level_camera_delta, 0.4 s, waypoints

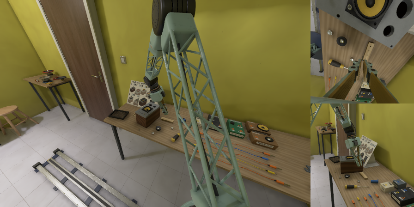R 97 583 766, 39 92 -3, 28 -9 96, 7. Base. Head -24 32. Camera 722, 0 54 84, 100 0 0

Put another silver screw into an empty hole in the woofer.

R430440520499478447493 B500500500
